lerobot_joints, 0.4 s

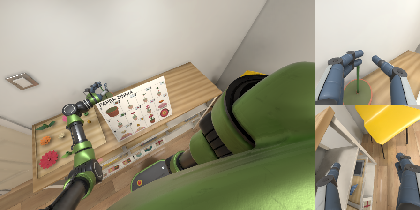R joints 97 -18 93 78 -70 33, 202 -598 800, 37 -68 -63, -92 -20 -33, 126, tips 0 -75 146, 12 74 147, -12 74 147. L joints 0 20 77 85 -79 11, 724 29 1062, 78 -62 -7, -62 -79 -1, 21, tips 0 19 146, 12 -18 147, -12 -20 147. Torso joints 668. Base. Camera 92 -33 1659, 46 -26 -85, -48 -88 0
{"right_j1.pos": 96.6, "right_j2.pos": -18.0, "right_j3.pos": 93.3, "right_j4.pos": 78.2, "right_j5.pos": -69.6, "right_j6.pos": 33.0, "right_grip.pos": 100, "right_thumb_x.pos": 0.0, "right_thumb_y.pos": -74.8, "right_thumb_z.pos": 145.6, "right_index_x.pos": 11.5, "right_index_y.pos": 73.6, "right_index_z.pos": 146.7, "right_middle_x.pos": -11.5, "right_middle_y.pos": 73.6, "right_middle_z.pos": 146.7, "left_j1.pos": 0.2, "left_j2.pos": 20.5, "left_j3.pos": 77.0, "left_j4.pos": 85.1, "left_j5.pos": -79.0, "left_j6.pos": 10.6, "left_grip.pos": 17, "left_thumb_x.pos": 0.0, "left_thumb_y.pos": 19.2, "left_thumb_z.pos": 146.0, "left_index_x.pos": 11.5, "left_index_y.pos": -17.8, "left_index_z.pos": 146.6, "left_middle_x.pos": -11.5, "left_middle_y.pos": -19.8, "left_middle_z.pos": 146.9, "t1.pos": 668.1, "forward.pos": 0.0, "left.pos": 0.0, "turn_left.pos": 0.0}

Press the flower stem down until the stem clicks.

{"right_j1.pos": 96.7, "right_j2.pos": -18.1, "right_j3.pos": 93.4, "right_j4.pos": 78.2, "right_j5.pos": -69.7, "right_j6.pos": 33.0, "right_grip.pos": 100, "right_thumb_x.pos": 0.0, "right_thumb_y.pos": -74.8, "right_thumb_z.pos": 145.6, "right_index_x.pos": 11.5, "right_index_y.pos": 73.6, "right_index_z.pos": 146.8, "right_middle_x.pos": -11.5, "right_middle_y.pos": 73.6, "right_middle_z.pos": 146.8, "left_j1.pos": 1.9, "left_j2.pos": 22.2, "left_j3.pos": 73.2, "left_j4.pos": 85.9, "left_j5.pos": -80.6, "left_j6.pos": 8.8, "left_grip.pos": 15, "left_thumb_x.pos": 0.0, "left_thumb_y.pos": 19.3, "left_thumb_z.pos": 146.0, "left_index_x.pos": 11.5, "left_index_y.pos": -17.7, "left_index_z.pos": 146.5, "left_middle_x.pos": -11.5, "left_middle_y.pos": -17.4, "left_middle_z.pos": 146.4, "t1.pos": 668.3, "forward.pos": 0.0, "left.pos": 0.0, "turn_left.pos": 0.0}
